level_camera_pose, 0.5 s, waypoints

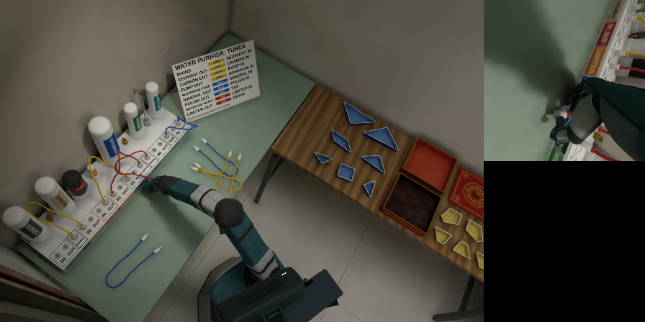R -210 1564 674, 7 70 71, -89 37 -28, 18, tips 17 24 106, 17 69 107, 6 43 74. Base. Camera 1580, 10 89 45, 99 -11 0
R448891418507570571411537472018t500500500i500500500m500500500 B500500500

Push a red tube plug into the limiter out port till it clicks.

R448892421507570571411537473018
